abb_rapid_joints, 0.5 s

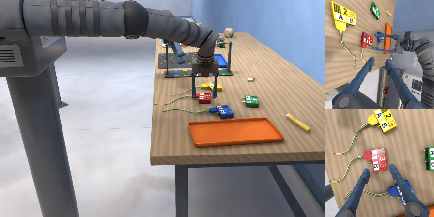R joints 88 -8 -119 42 141 -66 156, 645 124 847, 4 30 -95, 99 -13 0, 66. L joints 56 69 -65 95 -65 60 -10, 556 262 965, 26 -81 -53, -6 -56 83, 34. Camera 490 -1011 1308, -1 91 -42, 100 0 -3
T_ROB_R: MoveAbsJ [88.1,-8.4,-118.9,41.7,141.2,-65.7,156.5], vmax, fine, tool0;
T_ROB_R: g_MoveTo 65.8;
T_ROB_L: MoveAbsJ [55.8,68.9,-64.9,95.3,-64.9,60.2,-9.9], vmax, fine, tool0;
T_ROB_L: g_MoveTo 33.7;

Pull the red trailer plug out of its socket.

T_ROB_R: MoveAbsJ [83.2,-12.2,-116.9,33.1,139.0,-68.1,155.5], vmax, fine, tool0;
T_ROB_R: g_MoveTo 66.3;
